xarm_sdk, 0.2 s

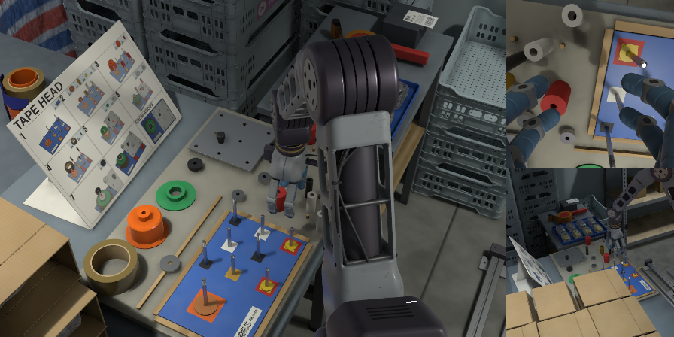R 599 -367 117, 1 0 -100, -16 99 0, 66, tips 18 -45 146, 18 37 147, -18 38 147, -18 -39 147. Base. Camera 232 489 1169, 32 -61 -72, -89 -46 0
arm.set_servo_cartesian([599.3, -366.8, 116.5, -179.9, 0.6, -170.8])
arm.set_gripper_position(447)
arm.move_thumb(18.5, -45.1, 146.5)
arm.move_index(18.4, 37.3, 146.5)
arm.move_middle(-18.4, 37.5, 146.6)
arm.move_ring(-18.4, -38.8, 146.8)
base.move(0.0, 0.0, 0.0)

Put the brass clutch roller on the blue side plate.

arm.set_servo_cartesian([605.2, -382.6, 118.4, -179.7, 0.6, -171.3])
arm.set_gripper_position(333)
arm.move_thumb(18.5, -37.1, 146.5)
arm.move_index(18.4, 25.8, 146.5)
arm.move_middle(-18.4, 26.1, 146.7)
arm.move_ring(-18.4, -26.7, 146.8)
base.move(0.0, 0.1, 0.0)
